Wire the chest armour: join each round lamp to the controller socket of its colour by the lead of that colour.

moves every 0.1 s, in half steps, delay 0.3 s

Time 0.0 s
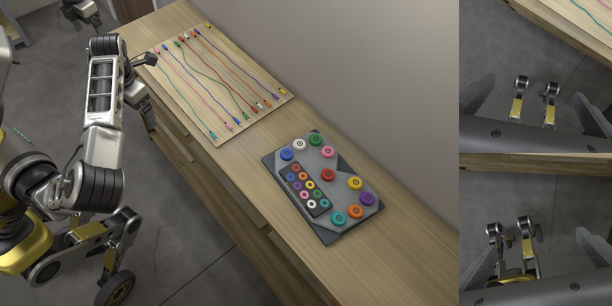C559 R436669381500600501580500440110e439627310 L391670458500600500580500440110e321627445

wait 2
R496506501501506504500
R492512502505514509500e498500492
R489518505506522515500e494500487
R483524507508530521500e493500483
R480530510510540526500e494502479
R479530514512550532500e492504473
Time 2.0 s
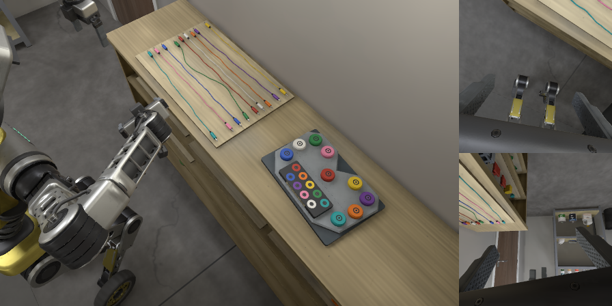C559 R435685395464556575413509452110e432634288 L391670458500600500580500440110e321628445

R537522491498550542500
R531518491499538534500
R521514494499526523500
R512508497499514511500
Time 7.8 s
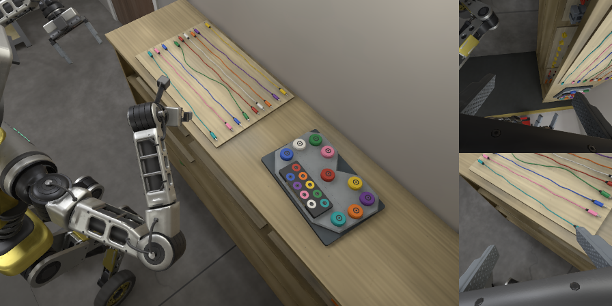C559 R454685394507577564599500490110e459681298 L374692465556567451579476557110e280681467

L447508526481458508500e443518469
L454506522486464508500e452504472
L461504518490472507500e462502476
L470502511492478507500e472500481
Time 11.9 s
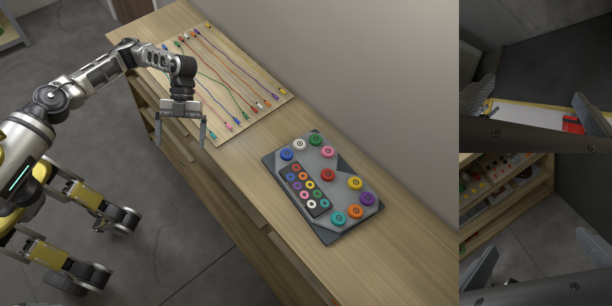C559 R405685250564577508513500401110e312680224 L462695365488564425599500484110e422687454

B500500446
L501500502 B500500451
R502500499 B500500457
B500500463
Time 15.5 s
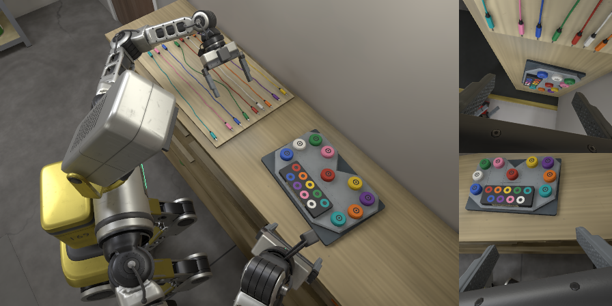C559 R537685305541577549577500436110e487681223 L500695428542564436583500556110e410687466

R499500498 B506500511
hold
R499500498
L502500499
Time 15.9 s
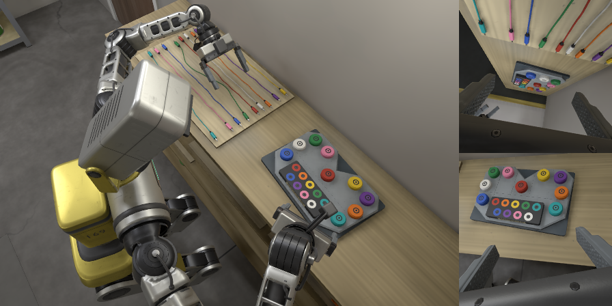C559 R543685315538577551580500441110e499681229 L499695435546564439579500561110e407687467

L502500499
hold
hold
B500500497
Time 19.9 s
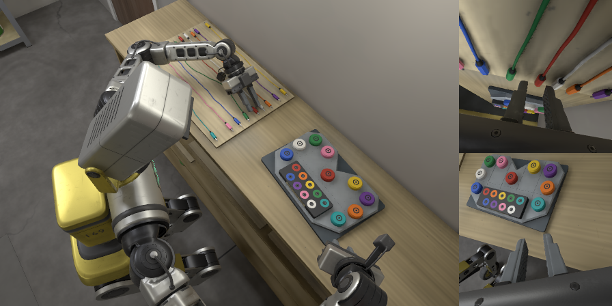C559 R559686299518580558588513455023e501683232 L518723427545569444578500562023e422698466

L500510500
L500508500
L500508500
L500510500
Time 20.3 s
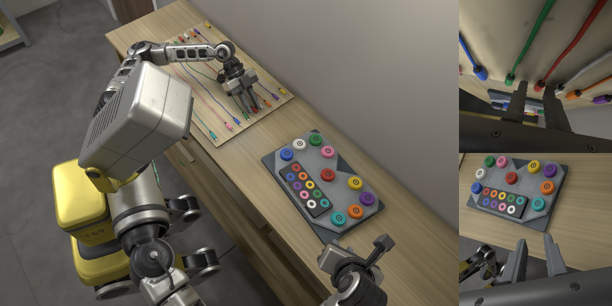C559 R559686299518580558588513455023e501683232 L518725427545569444578500562023e422698466

L500514500
L500500500500500500500
L498500501501500502500
L500500500
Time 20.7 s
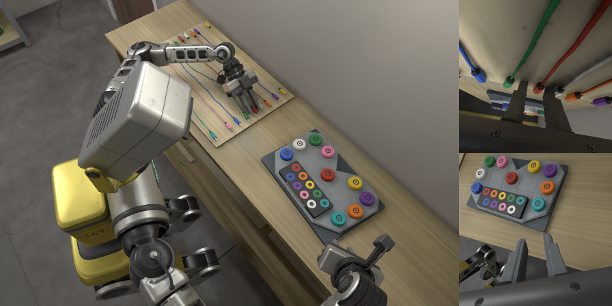C559 R559686299518580558588513455023e501683232 L518725427546568443578500562023e422698465

hold
hold
hold
L503500503
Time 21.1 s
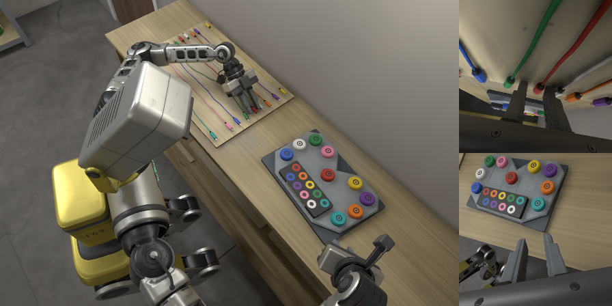C559 R559686299518580558588513455023e501683232 L518726427545569443578500562023e422698465

L504500505500500500476
L503500503
hold
hold
hold
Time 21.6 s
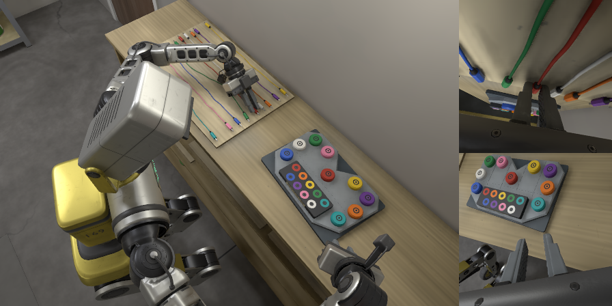C559 R559686299518580558588513455023e501683232 L518726428545569443578500562011e422698465

hold
L504486493500502500500
L509472483503504497500
L517468472510514491500
L520474463516524485500
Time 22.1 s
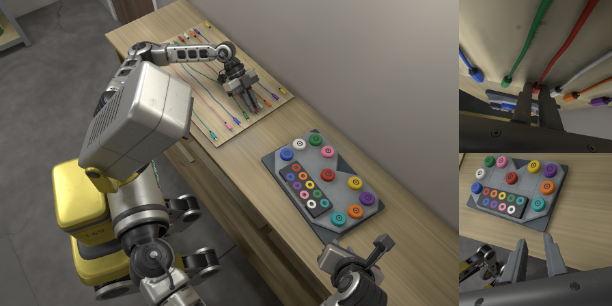C559 R559686299518580558588513455023e501683232 L519725427545569443578500562010e423698465

L527478457521532479500
L531480449524536474500
L534484444525538472500
L533486442527540471500
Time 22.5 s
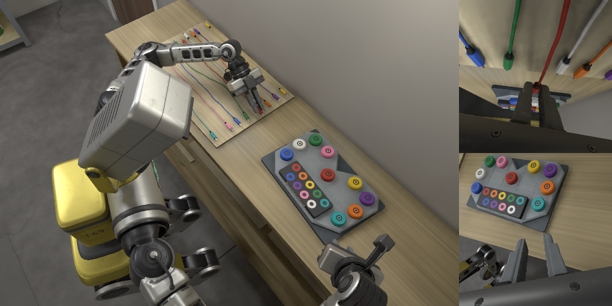C559 R559686299518580558588513455023e501683232 L523719420543570444586485548010e431699464

L532486440527540471500
L534486438527538471500
L535488433527536471500
L536486431527536471500
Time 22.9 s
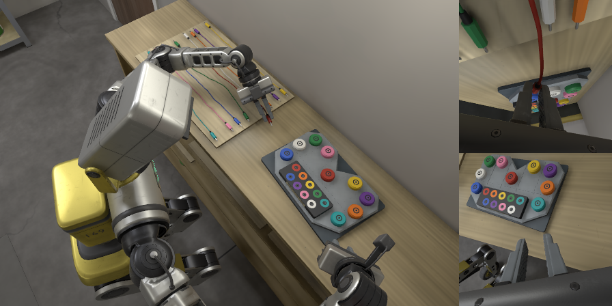C559 R559686299518580558588513455023e501683232 L530715407542572445590460516010e443699460

L535488427528536473500
L536486425529536471500
L537486420529536471500
L538486418529536471500
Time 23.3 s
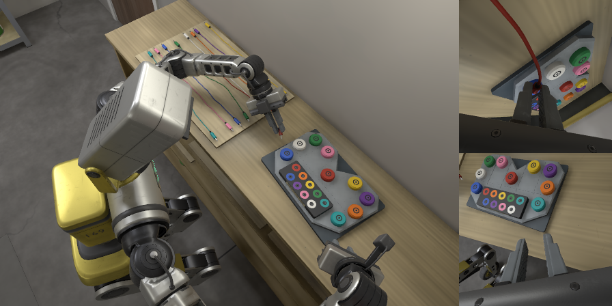C559 R559686299518580558588513455023e501683232 L538713392543574449579442482010e456698454

L539486413529536471500
L538484410529536471500
L539482405531534472500
L541482400531534472500
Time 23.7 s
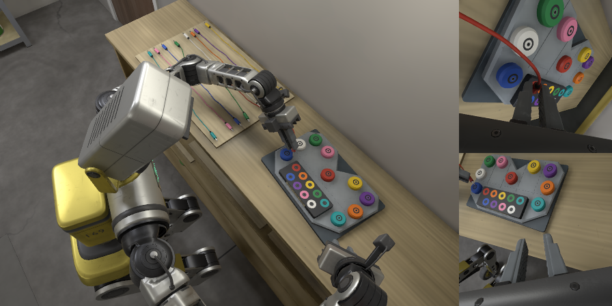C559 R559686299518580558588513455023e501683232 L546710375546576453556435449010e469694443

L542482394531534472500
L540480390531534472500
L540476388529532473500
L537474393530530474500
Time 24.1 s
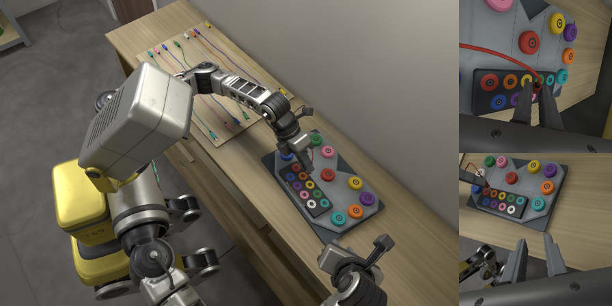C559 R559686299518580558588513455023e501683232 L555706353550576458526441424010e482687427

L527470421528530475500
L509466460529530477500
L485476527527528478500
L462492584527528479500
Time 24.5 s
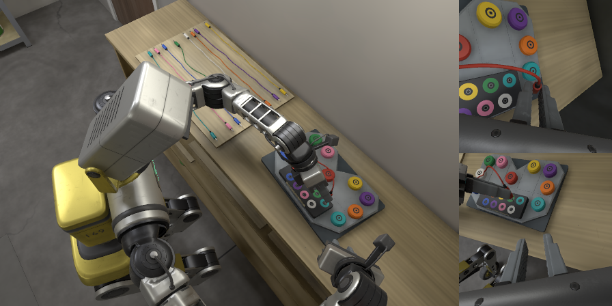C559 R559687299518580558588513455023e501683232 L562701331555575463496458409010e489678406

L452506614526526482500
L450514615527526484500
L454524605523524487500
L459532595519520488500
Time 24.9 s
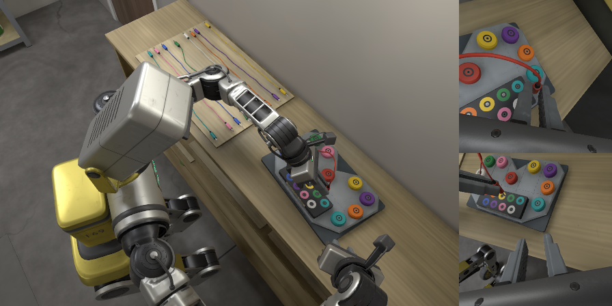C559 R559686299518580558588513455023e501683232 L556698344560573467472480406010e485676421

L468540576514514492500
L479542554509508495500
L488538531
L494528514
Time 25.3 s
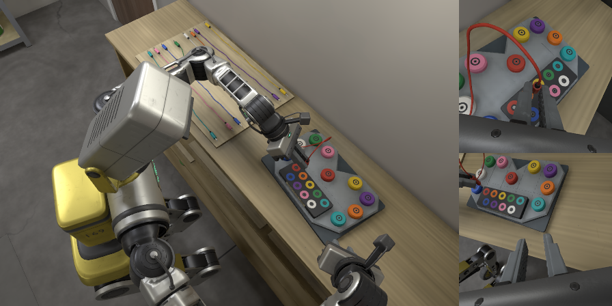C559 R559686299518580558588513455023e501683232 L548704364562572468457498410010e474679440

L497516505
hold
hold
hold
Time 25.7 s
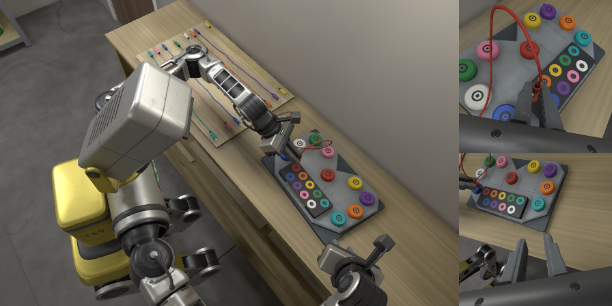C559 R559686299518580558588513455023e501683232 L546710368562572469455499410010e471683444

hold
hold
hold
hold
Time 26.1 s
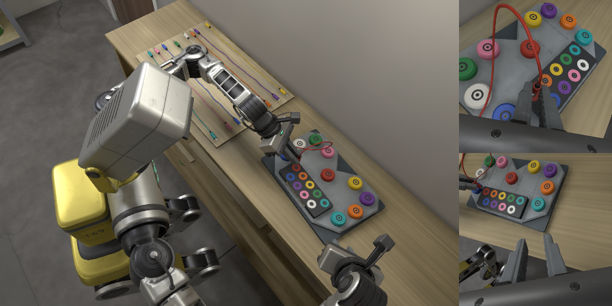C559 R559686299518580558588513455023e501683232 L546710368562572469456499410010e471683444

L499504498
L499508498
L499512498
L499512498
L499510498
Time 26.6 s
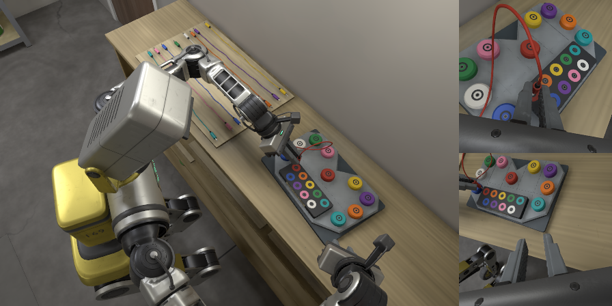C559 R559686299518580558588513455023e501683232 L546711368562572469456499410010e471683444

L500508500
L500506500
L500504500502500499500
L500504500
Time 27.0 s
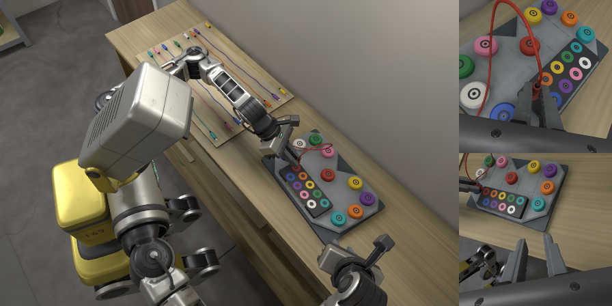C559 R559686299518580558588513455023e501683232 L546713368562572469456499410010e471684443

L500504500
L500506500
L500508500
L500512500
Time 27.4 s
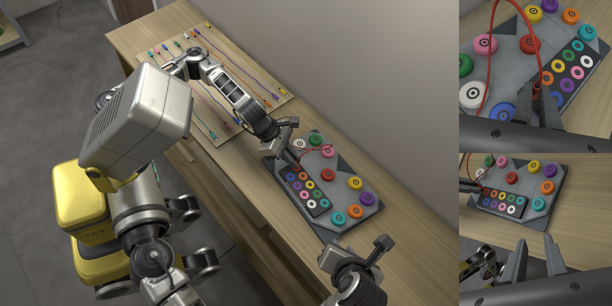C559 R559686299518580558588513455023e501683232 L546714368562572469456500410010e471685443

L500516500
L500518500
L500518500
L500520500
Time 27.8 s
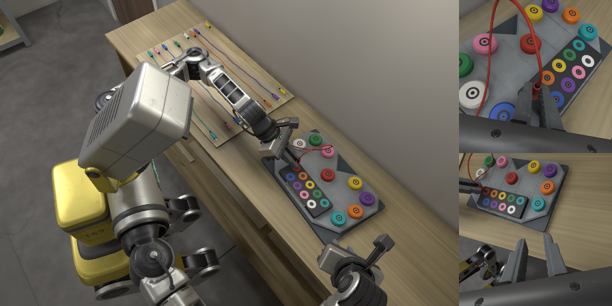C559 R559686299518580558588513455023e501683232 L546715368563572469456500410010e470685444

L500524500
L500528500
L500530500
hold
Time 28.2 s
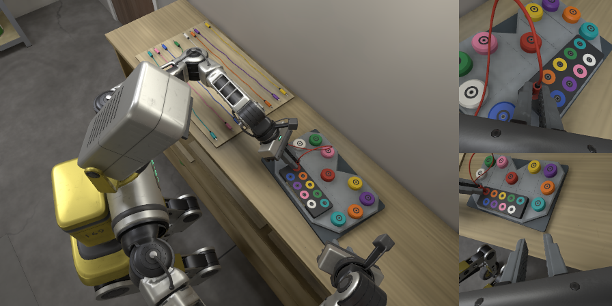C559 R558686299518580558588513455023e501683232 L546716368563571469455501410010e470686444

hold
hold
L500510500
L500502500
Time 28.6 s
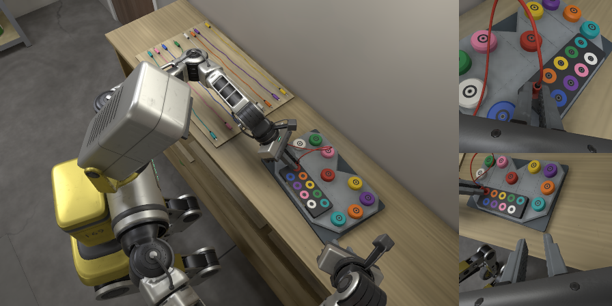C559 R558686299518580558588513455023e501683231 L546717368564571469455501410010e470687444

L500498500
hold
hold
L500498500500500500510
L498498501500500500508
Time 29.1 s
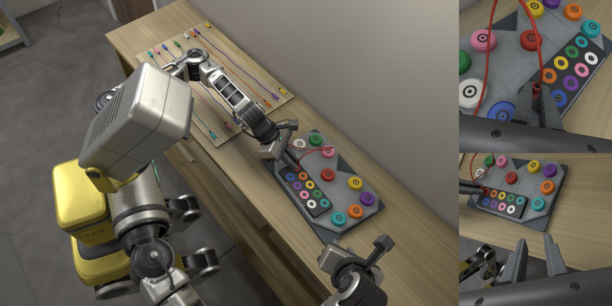C559 R559687299518580558588513455023e501683232 L546717368562572469456500410010e470686444

hold
L500500500
R498502509 L497494503
R493504525501502502500 L486480508
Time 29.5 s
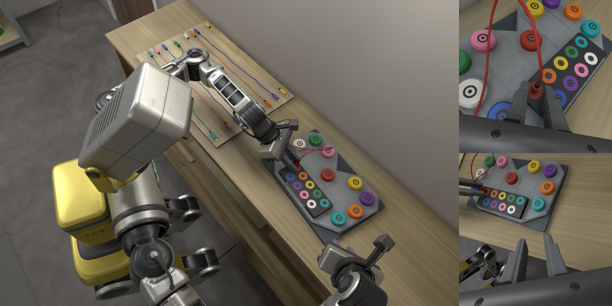C559 R559686299518580558588513455023e501683232 L546717368562572469455500410018e470686444

R490506545501506510500 L479464514497496503500
R488508560502514520500 L477448519490490509500
R487508570503522530500 L484442523484480515500
R484508580504528541500 L491446526478470523500
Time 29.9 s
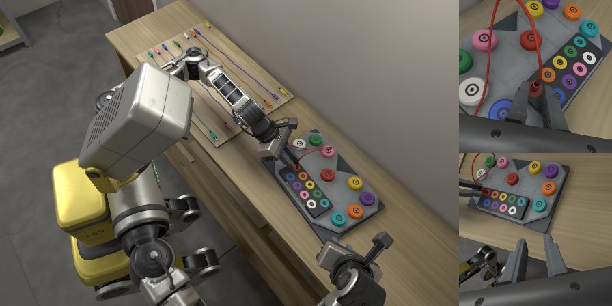C559 R558687302517580558588514454023e503684233 L544714369562572470456500410018e469684445

R484508586503530545500 L495454531473464529505
R484510586501532546500 L490462538471464529500
R482510587499532546500 L482472545471464527500
R480510587499532546500 L476482547473462529500
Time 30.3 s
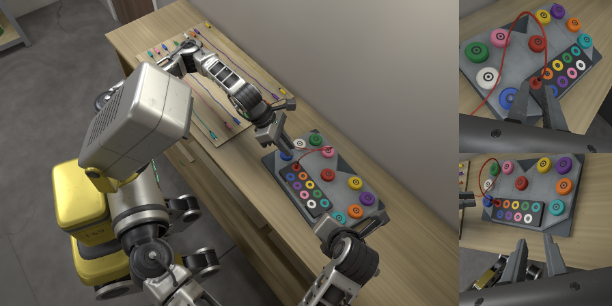C559 R555689318507582557572536441023e513685244 L541702374557576470473482405019e467679447

R478512588499532546500e533494561 L472490546473462529500
R478512588497534545500 L467496545471462529500
R476512588497534545500 L464500546471464529500
R474514589496536543500 L464502546471464529500
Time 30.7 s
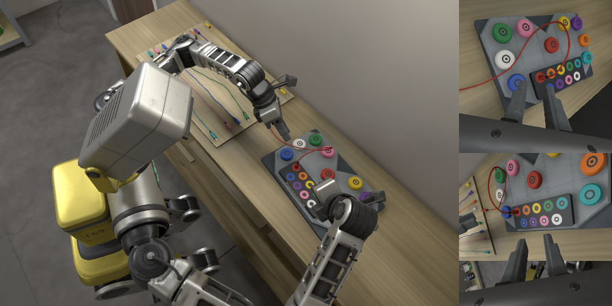C559 R551691337492582557541555427023e521685258 L537697384549581468506460409023e462677451

R474516589494536543500 L465502544472464527500
R474516589494536542500 L464504542472462527500
R474516589494538542500 L462506542471462529500
R472518590493540540500 L462508542471464529500
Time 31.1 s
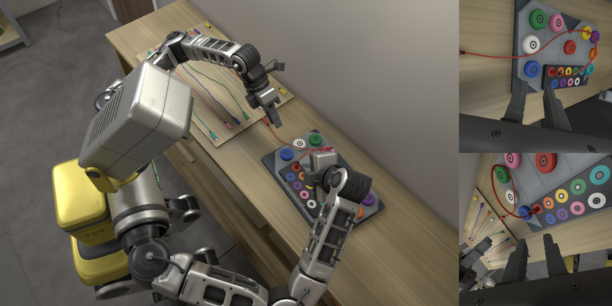C559 R545694356480579558502559419023e526686271 L529696394541583462540447425023e454679457

R472520590493540540500 L462508542473464529500
R472520590492540538500e503500553 L462508540473464529500
R472522590492542536500e502498556 L462510540471464529500
R473522591492542536500 L462512540471462529500
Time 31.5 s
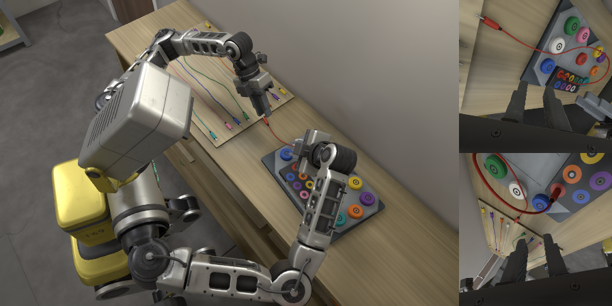C559 R539698376473575560462549422023e528688284 L521698403535582455569445452023e444682462

R475526591494544535500 L462512540471462527500
R475530591493544533500 L463512538472464527500
R478532588495544531500 L465512535472466527500
R480536581495542531500 L466512533474466526500
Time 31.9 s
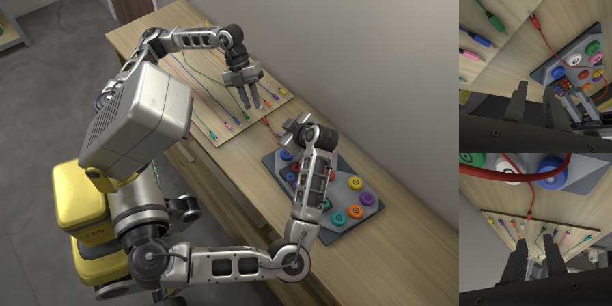C559 R534703395472571564429529436023e528688297 L513700412531579447589456486023e432684466

R484540567497536526500 L468510532478470523500
R488544551497528520500 L470508532483476520500
R493540533498520513500 L473506529487484514500
R497534518 L478504523493492506500
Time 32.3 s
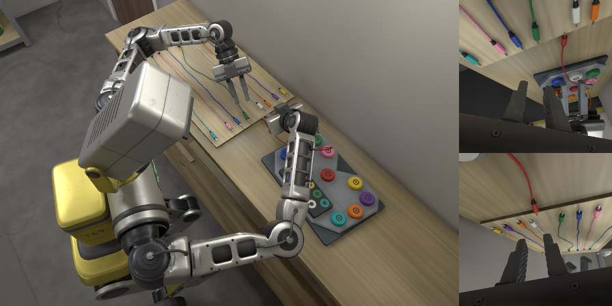C559 R529710414476568569408508461023e525692309 L505702419531574440595474517023e420684468

R500522506500504500500 L486502515
L493500506500500500500
hold
hold
